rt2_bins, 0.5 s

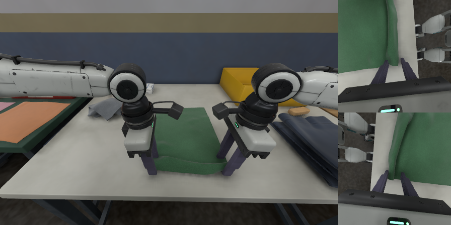R 380 -168 20, 0 10 -100, 100 -1 0, 45. L 383 48 19, 0 -10 -99, -100 1 0, 45. Base. Head 0 36. Camera 157 0 368, 81 0 -58, 0 -100 0

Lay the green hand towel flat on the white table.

0 128 122 140 144 128 128 156 129 133 140 114 129 128 156 128 128 128 128 128
